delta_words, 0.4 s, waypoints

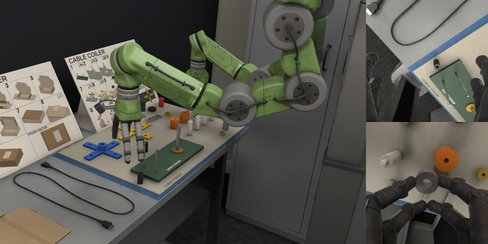R 91 655 1660, 0 100 1, -98 0 20, 25, tips 18 -21 147, 18 21 146, -18 8 143, -18 -8 143. L -121 577 1101, 0 100 0, -37 0 93, 126, tips 18 74 147, 18 -74 147, -18 -74 147, -18 74 147. Base. Camera 737, 3 41 91, 100 -7 0

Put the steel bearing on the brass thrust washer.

R left 40 up 43 near 88 tipaway 0 close 15t500508497i500488496m500503500r500496500 L near 1 tipaway 0 B500500500
